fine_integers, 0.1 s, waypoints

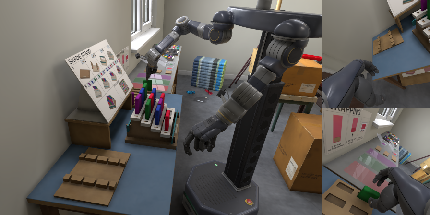R 388 -547 123, 11 -14 -98, -43 -90 8, 40, tips 15 19 124, 24 74 125, 6 74 125, -10 41 66, -22 39 60. L 503 328 182, 0 0 -100, -98 21 0, 58, tips 15 -10 124, 24 -84 126, 7 -83 126, -10 -40 66, -21 -39 60. Base. Camera 860 795 644, -35 -81 -47, -92 38 5
38792,-54735,12347,29461,-6640,2165,3965,1475,1924,12417,2410,7380,12499,593,7399,12531,-987,4052,6590,-2156,3939,5966,50284,32790,18205,-19798,24388,28,5803,1532,-1033,12421,2390,-8356,12576,667,-8315,12551,-1015,-4029,6579,-2143,-3884,5951,0,0,0

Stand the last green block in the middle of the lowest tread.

38753,-55313,11877,29392,-6856,2123,3848,1486,1890,12418,2406,7336,12491,590,7387,12527,-989,4055,6514,-2151,3949,5939,50288,32865,18179,-19855,24409,-14,5903,1521,-1064,12420,2388,-8375,12577,663,-8282,12550,-1019,-4035,6597,-2078,-3848,5972,-4,-49,4
